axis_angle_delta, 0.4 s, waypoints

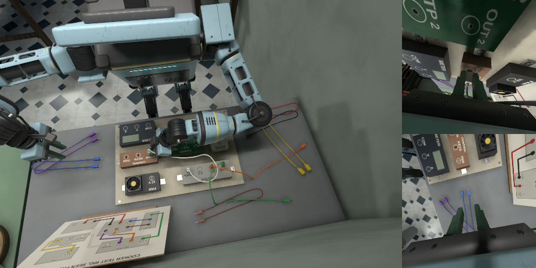R 400 -358 224, 1 18 -98, 100 0 1, 25. L 387 -77 65, 0 -62 -79, 100 0 0, 16. Base. Camera 719 82 932, -40 7 -91, 16 99 0

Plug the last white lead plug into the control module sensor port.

right position: 0.0 0.0 0.0
left position: 0.0 0.0 -1.3; rotation: 0.98 0.17 0.10 0.2; gripper: 0.0
base: 0.0 0.0 0.0
